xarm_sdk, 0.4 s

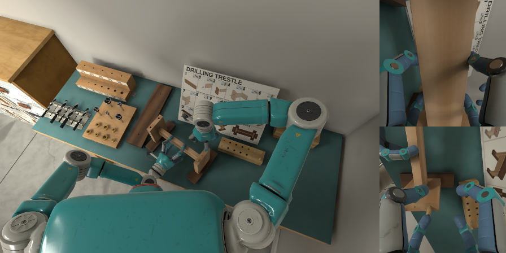R 370 -186 195, 0 0 -100, 9 -100 0, 56, tips 0 -35 123, 35 0 123, 0 35 123, -35 0 123. L 397 -68 88, 78 -62 -2, 45 54 71, 78, tips 0 48 123, 44 0 123, 0 -43 122, -49 0 122. Base. Camera 28 -166 1025, 44 4 -90, -4 -100 -7
right.set_servo_cartesian([369.5, -186.0, 194.6, 179.9, -0.1, 4.9])
right.set_gripper_position(380)
right.move_thumb(0.0, -34.8, 123.3)
right.move_index(34.9, 0.0, 123.2)
right.move_middle(0.0, 35.0, 123.5)
right.move_ring(-35.1, 0.0, 122.8)
left.set_servo_cartesian([396.8, -67.8, 88.4, 91.6, 44.4, 52.7])
left.set_gripper_position(525)
left.move_thumb(0.0, 48.0, 122.5)
left.move_index(44.2, 0.0, 122.6)
left.move_middle(0.0, -43.3, 122.4)
left.move_ring(-49.3, 0.0, 122.0)
base.move(0.0, 0.0, 0.0)

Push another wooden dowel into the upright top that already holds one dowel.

right.set_servo_cartesian([368.9, -186.0, 177.8, 179.9, -0.2, 4.9])
right.move_thumb(0.0, -34.8, 123.6)
right.move_index(34.6, 0.0, 123.2)
right.move_middle(0.0, 35.1, 123.4)
right.move_ring(-35.0, 0.0, 123.2)
left.set_servo_cartesian([396.6, -67.8, 89.2, 91.4, 44.2, 52.5])
left.set_gripper_position(422)
left.move_thumb(0.0, 4.0, 107.4)
left.move_index(-15.8, -5.0, 86.6)
left.move_middle(8.0, 14.7, 83.4)
left.move_ring(4.7, -3.0, 96.0)
